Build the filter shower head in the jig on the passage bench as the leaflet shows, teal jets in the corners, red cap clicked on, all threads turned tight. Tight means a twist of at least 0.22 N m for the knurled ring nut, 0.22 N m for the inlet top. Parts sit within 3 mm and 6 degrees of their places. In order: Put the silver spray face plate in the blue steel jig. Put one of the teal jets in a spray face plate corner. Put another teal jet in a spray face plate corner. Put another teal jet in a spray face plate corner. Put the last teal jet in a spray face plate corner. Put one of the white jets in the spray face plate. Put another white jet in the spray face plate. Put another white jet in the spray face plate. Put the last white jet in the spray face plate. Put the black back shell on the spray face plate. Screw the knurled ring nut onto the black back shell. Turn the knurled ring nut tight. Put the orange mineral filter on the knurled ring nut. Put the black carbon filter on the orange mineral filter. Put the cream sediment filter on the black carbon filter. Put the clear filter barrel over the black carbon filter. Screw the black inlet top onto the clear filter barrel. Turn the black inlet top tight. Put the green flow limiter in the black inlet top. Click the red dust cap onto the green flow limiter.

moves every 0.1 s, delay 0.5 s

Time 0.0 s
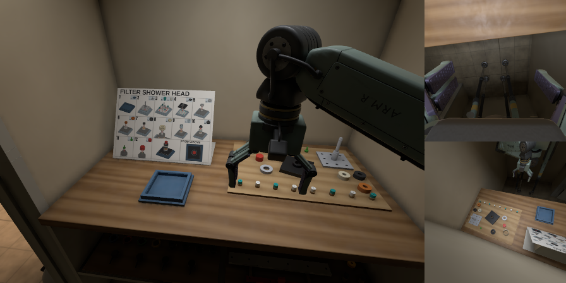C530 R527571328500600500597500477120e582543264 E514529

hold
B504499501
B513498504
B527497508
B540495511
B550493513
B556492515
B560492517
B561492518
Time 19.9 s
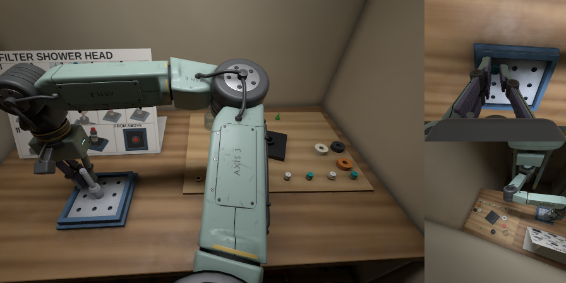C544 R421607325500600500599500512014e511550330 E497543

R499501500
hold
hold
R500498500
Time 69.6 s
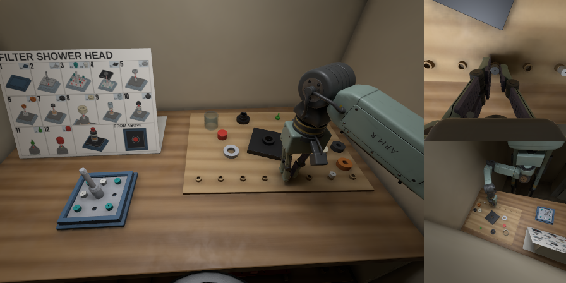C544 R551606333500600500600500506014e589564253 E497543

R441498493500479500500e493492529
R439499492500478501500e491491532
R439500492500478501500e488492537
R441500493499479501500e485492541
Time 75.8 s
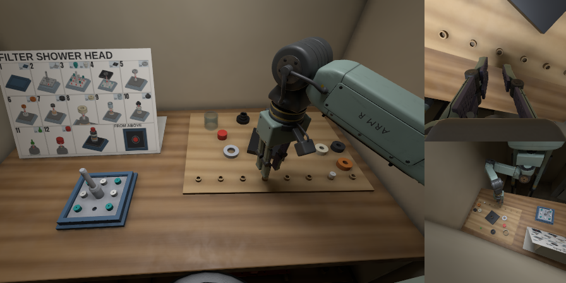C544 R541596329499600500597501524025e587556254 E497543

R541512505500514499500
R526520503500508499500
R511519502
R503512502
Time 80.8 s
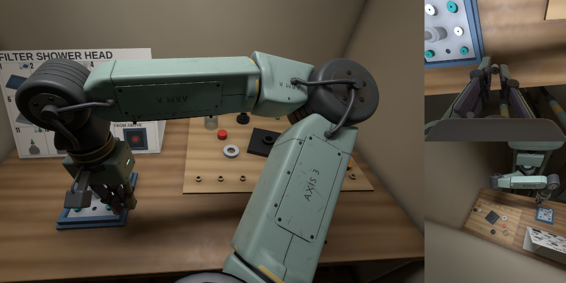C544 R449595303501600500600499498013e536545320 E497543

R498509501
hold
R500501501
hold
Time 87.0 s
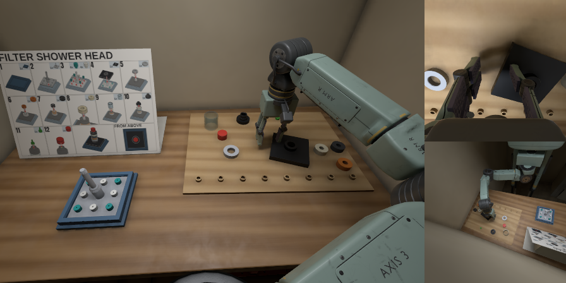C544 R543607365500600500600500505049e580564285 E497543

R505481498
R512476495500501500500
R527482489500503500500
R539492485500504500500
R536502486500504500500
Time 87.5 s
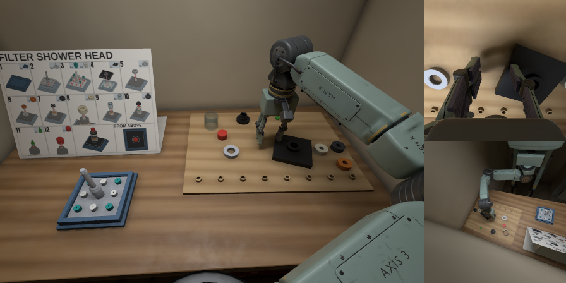C544 R543604365500600500600500505049e579562285 E497543

R525509490500503500500
R512511495
R504509498
R500506500
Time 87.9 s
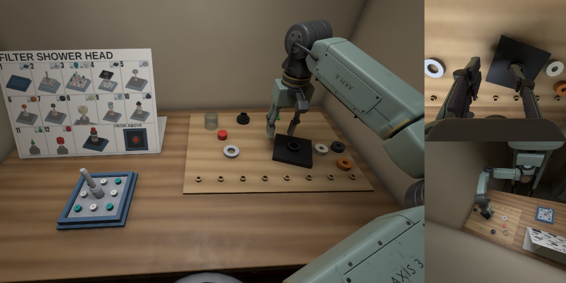C544 R554597361500600500600500501049e582560278 E497543

hold
hold
hold
R500505500
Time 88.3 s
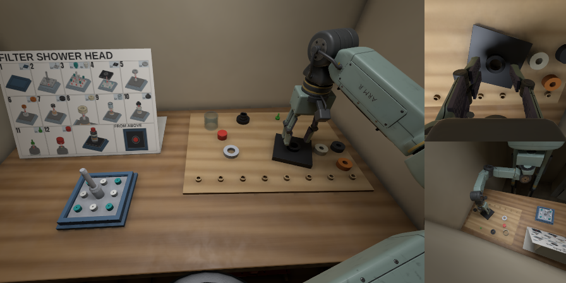C544 R561601359500600500600500499049e584562274 E497543

R500511500
R501513500
R500512500
hold
R500502500
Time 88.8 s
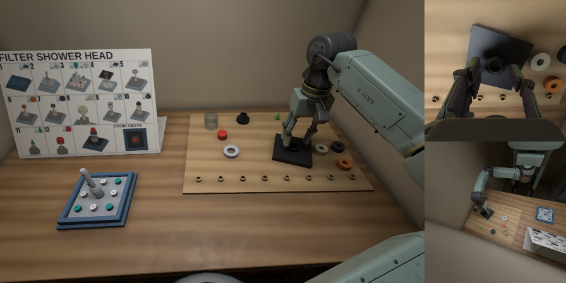C544 R561602359500600500600500499049e584563274 E497543

hold
hold
R500500500500500500482
hold
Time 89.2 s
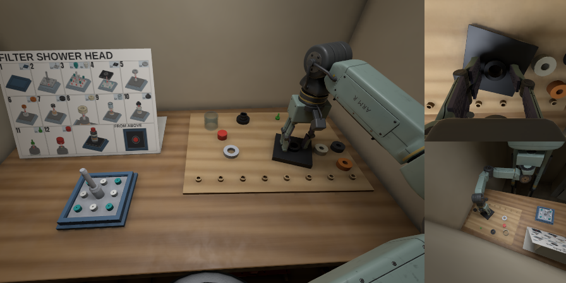C544 R561607359500600500600500499049e585565274 E497543

hold
hold
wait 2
R500499500500500500493
R500494500500500500504
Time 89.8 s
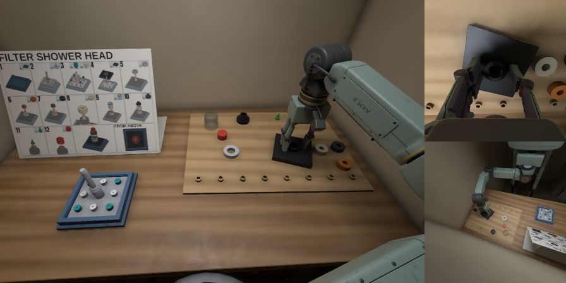C544 R561607359500600500600500499041e585565274 E497543

R498487500
R491479498
R481474494500499500500
R464476488499497500500
R448482484499495500500e495485503
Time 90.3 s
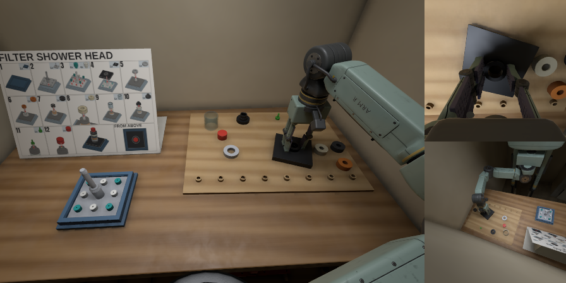C544 R561606359500600500600500499036e585565274 E497543

R440487482500495500500e493485507
R437488480500495501500e492487511
R438488480499495501500e490487515
R436488480499495501500e487485519
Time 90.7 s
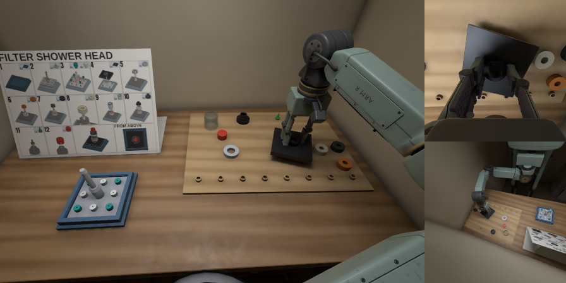C544 R555597357500600501600500500036e583559274 E497543

R437488481499495501500e484484522
R436487481500495501500e481482524
R438488481500495501500e477481526
R437488481499495501500e473480528
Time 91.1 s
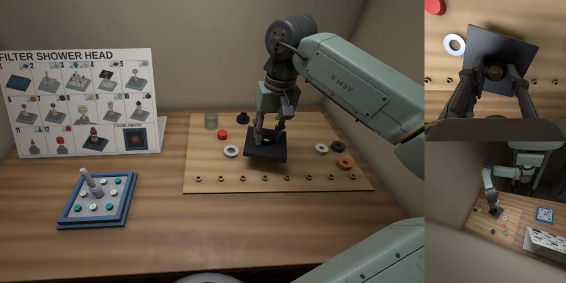C544 R529591348501600501600499507036e580553278 E497543

R437488481499495501500
R436488481500494501500e465492538
R436488481500494501500e461494539
R438488481500495501500e456495539
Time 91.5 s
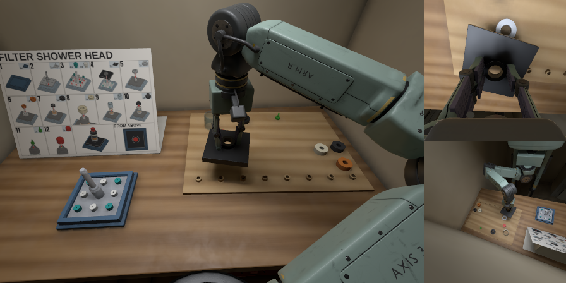C544 R503586340501600501599499515036e571545288 E497543

R437487480500495501500e450495538
R437488481500495501500e445498536
R439489482500495501500e443499531
R441490482500495501500e443495523
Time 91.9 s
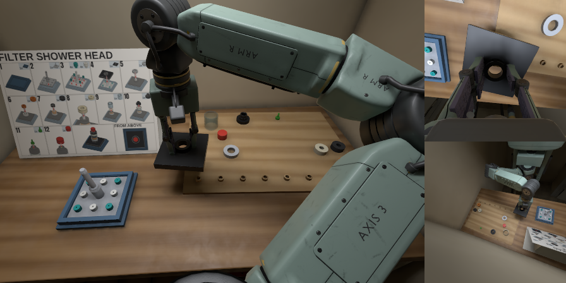C544 R476581331501600500597499523036e556539303 E497543

R452496485500496501500e452503519
R468504490500497501500e467511515
R484509496e483510509
R494509499
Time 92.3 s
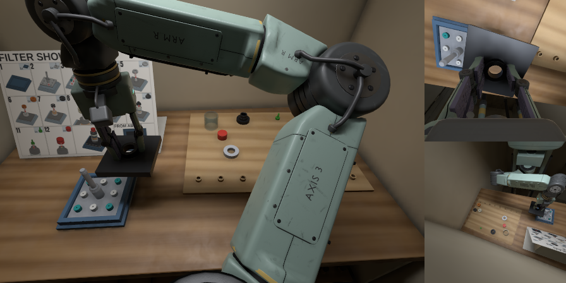C544 R449576322501600500595500530036e532537318 E497543

hold
R501502500
hold
hold
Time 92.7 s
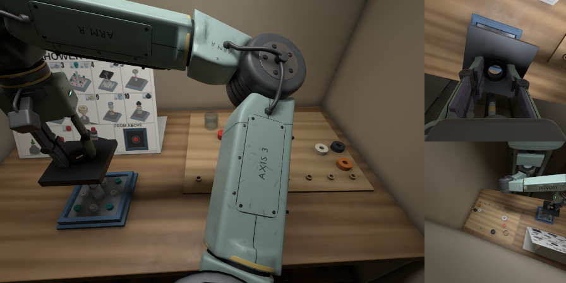C544 R431575316500600500594500535036e517539324 E497543

R500508500
R500518500
R500527500
R500531500
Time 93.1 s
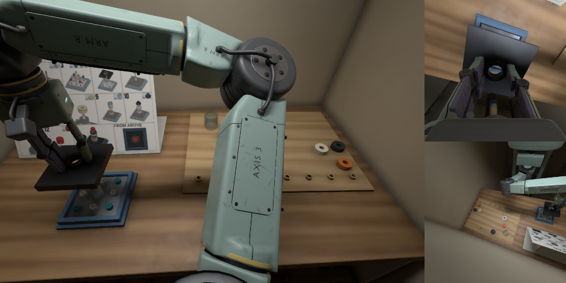C544 R430577316500600500594500535036e517540324 E497543

R500527500
R500521500
R500515500
R500513500
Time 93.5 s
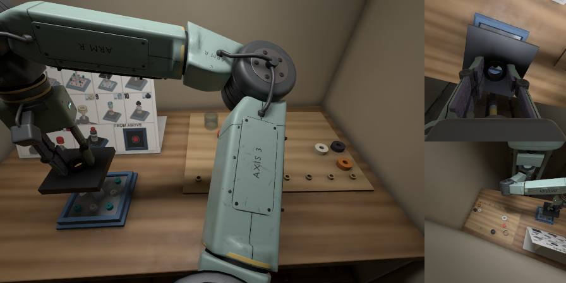C544 R430582316500600500594500535036e518543326 E497543

R500512500
R500512500
R500512500
R500512500
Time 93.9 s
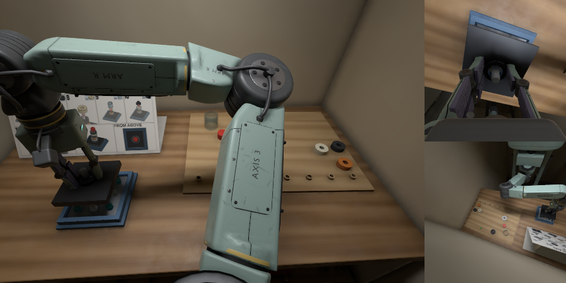C544 R430593316500600500594500535036e519547327 E497543

R500512500
R500511500
R500506500
hold
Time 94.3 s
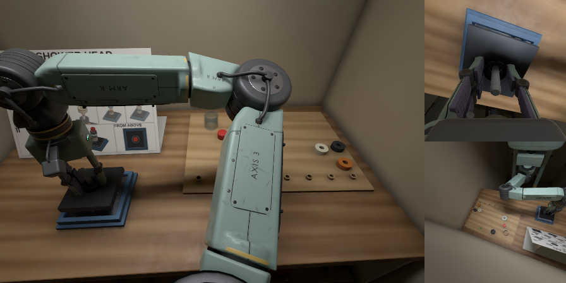C544 R430599316500600500594500535036e519550328 E497543

hold
R500501500500500500521
hold
hold
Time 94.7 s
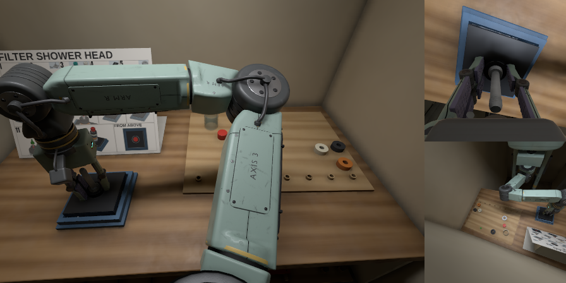C544 R430603316500600500594500535037e519552329 E497543

hold
hold
hold
R500496500
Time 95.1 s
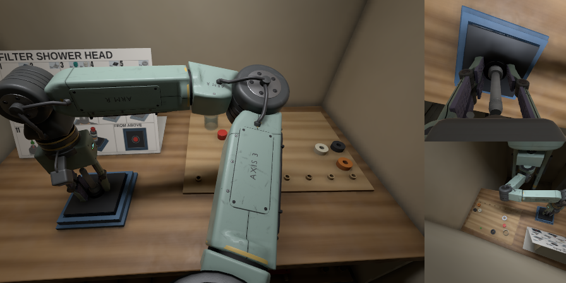C544 R430604316500600500594500535041e519552329 E497543

R500491500
R500482500
R500473500
R501462500
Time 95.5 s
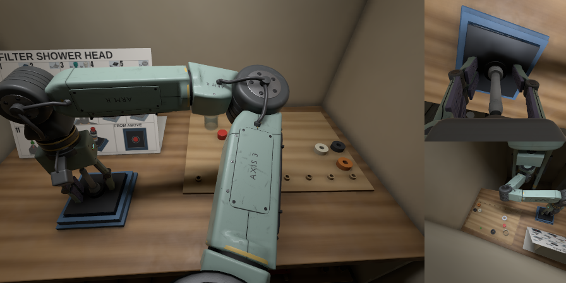C544 R430604316500600500594500535058e519552329 E497543

R503450501
R515454507500501500500
R533468516500504499500e528489487
R548487523500506499500
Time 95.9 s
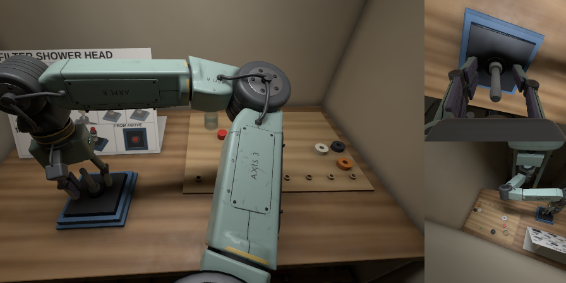C544 R430596316500600500594500535058e519549328 E497543

R553503524500506500500
R555513525500506500500
R555516526500506499500e548513479
R553515525500506499500e544503472
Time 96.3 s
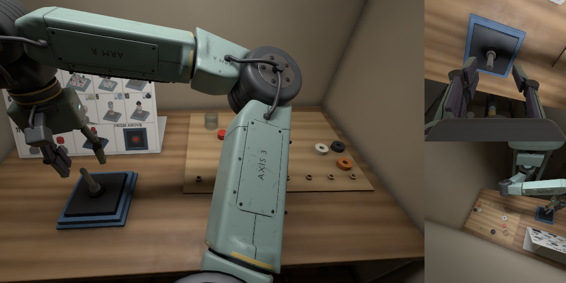C544 R437578320500600500594500533058e524542324 E497543

R553515525500506499500e541507472
R554516525500506499500e537504469
R555516525500506499500e533501468
R554514524500506500500e529507472
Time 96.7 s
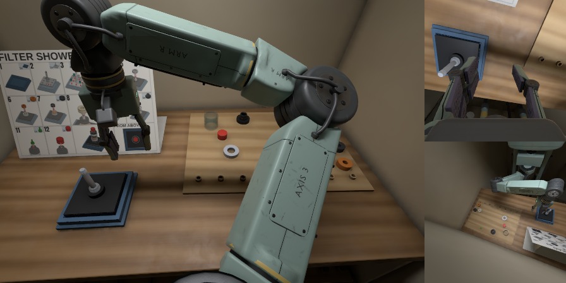C544 R460582331499600500597501524058e545549317 E497543

R554515525500507500500e525512476
R554517525500507499500e520501474
R552518525501506499500e516498476
R541519519501505499500
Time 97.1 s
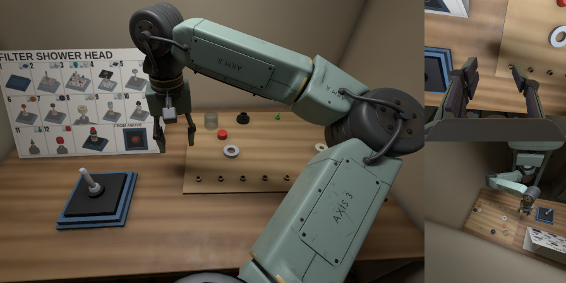C544 R483588342500600500599500515058e562550304 E497543

R526524512
R513523507
R503516502
R500509500
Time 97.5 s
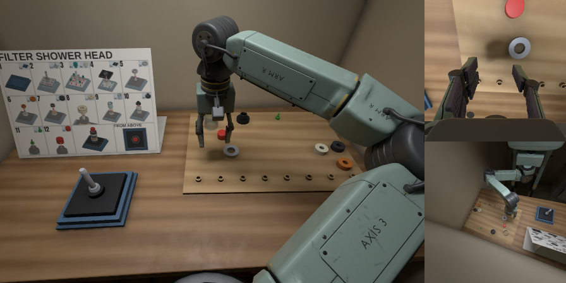C544 R504595352500600499600500507058e570553296 E497543

hold
hold
hold
hold
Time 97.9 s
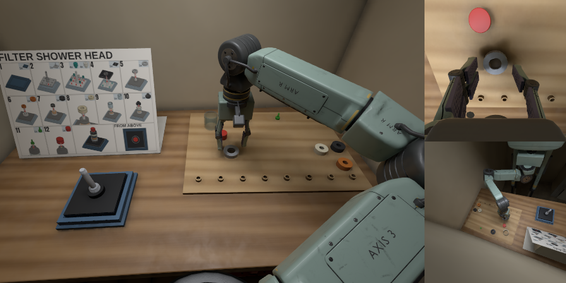C544 R514605356500600499600500503058e575558291 E497543

R500505500
R500511500
R500513500
R500512500
R500507500
R500502500
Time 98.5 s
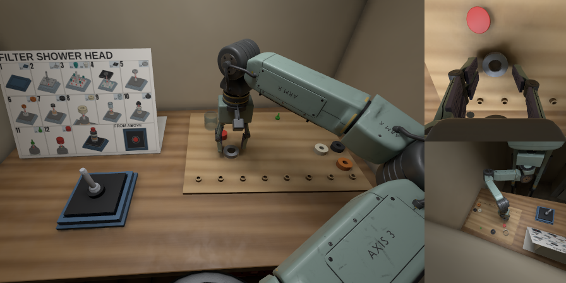C544 R514605356500600500600500503058e575558291 E497543

hold
hold
R500500500500500500479
hold
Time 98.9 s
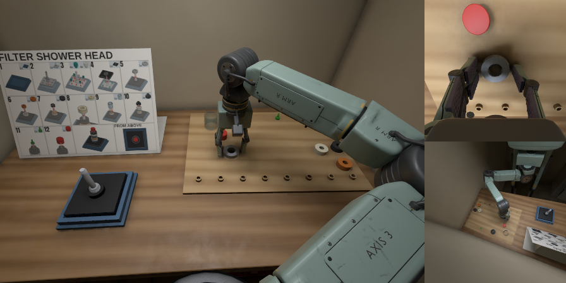C544 R514611356500600500600500503058e575561291 E497543

hold
hold
hold
hold
R500497500
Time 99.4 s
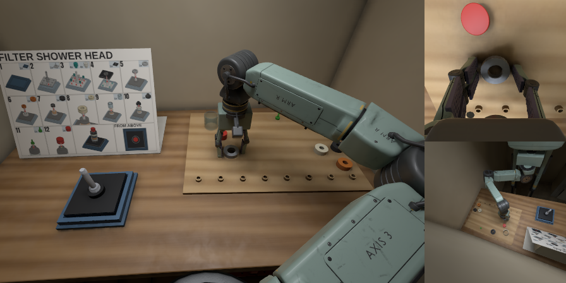C544 R514611356500600500600500503057e575561291 E497543

R500491500
R496483499500499500500
R490475495500497500500
R476473488500490500500
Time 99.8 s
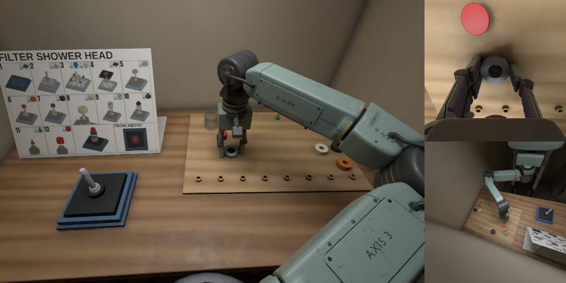C544 R514611356500600500600500503046e575561291 E497543

R458476481500479500500
R446480476500473500500
R443482474499472500500
R442483473499472501500
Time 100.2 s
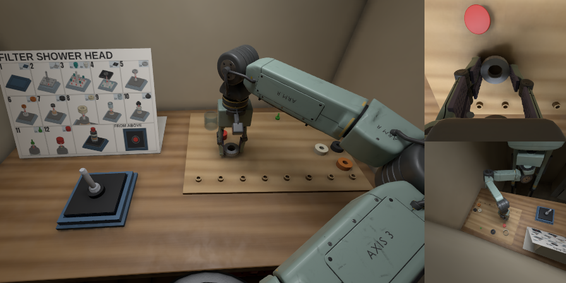C544 R512606356500600500600500504046e574557292 E497543

R441483473499472501500e469488528
R442483473500472500500
R441482473500471500500
R441483473499472501500
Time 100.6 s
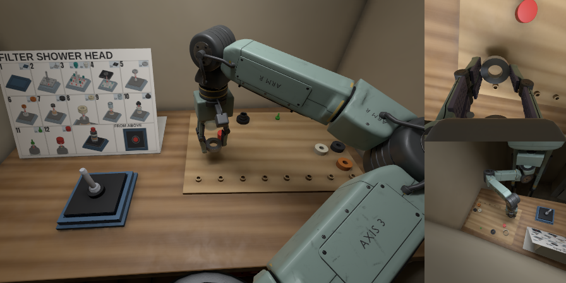C544 R497596349501600501595499530046e569554297 E497543

R441483473499472501500
R442483473500472501500e448488523
R443483474500473501500e446487518
R450488477500476501500
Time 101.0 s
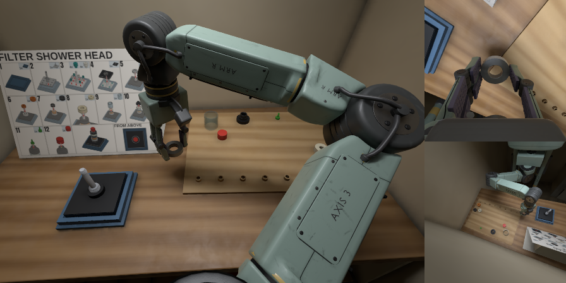C544 R469588335501600501571499571046e551547312 E497543

R463498483500482501500
R479505490500490501500
R492509496500496501500
R498507499
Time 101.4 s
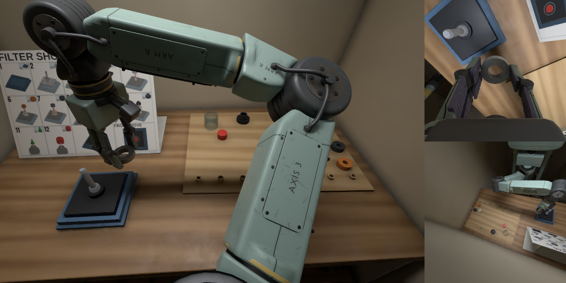C544 R444580323501600500536500593046e528542322 E497543

R500503501
hold
hold
hold
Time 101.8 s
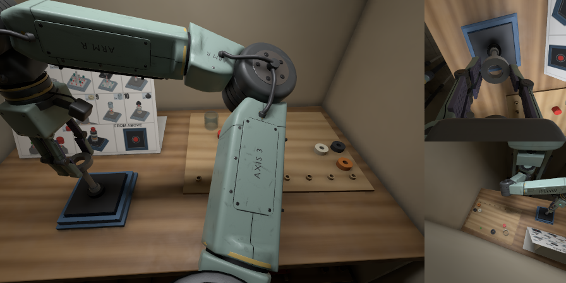C544 R430580316500600500513500599046e517542326 E497543

R501508500
R501517500
R500525500
R500529500
R500526500e502509503
